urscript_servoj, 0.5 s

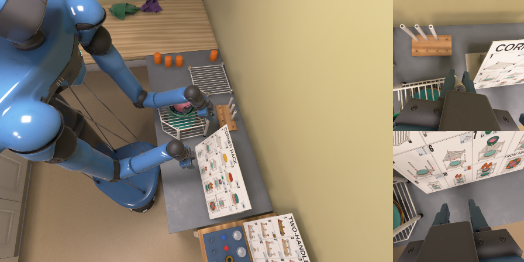R joints -16 4 119 -2 -103 5, 491 -106 983, 33 6 -94, 18 -98 0, 44. L joints -12 14 114 -6 -98 9, 580 136 1039, 50 0 -87, 0 -100 0, 18. Torso joints 747. Base. Camera 465 -427 1997, 4 44 -90, 100 6 7
servoj([-0.2772, 0.0742, 2.0710, -0.0328, -1.8019, 0.0790]) # right
rq_move(136) # right
servoj([-0.2024, 0.2408, 1.9894, -0.1002, -1.7142, 0.1590]) # left
rq_move(206) # left
set_torso([0.747])
set_base([0.000, 0.000, 0.0000])

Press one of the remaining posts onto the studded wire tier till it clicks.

servoj([-0.2772, 0.0782, 2.0645, -0.0327, -1.8008, 0.0790]) # right
servoj([-0.1997, 0.2050, 1.9359, -0.0971, -1.6259, 0.1661]) # left
rq_move(255) # left
set_base([0.000, 0.000, -0.0002])
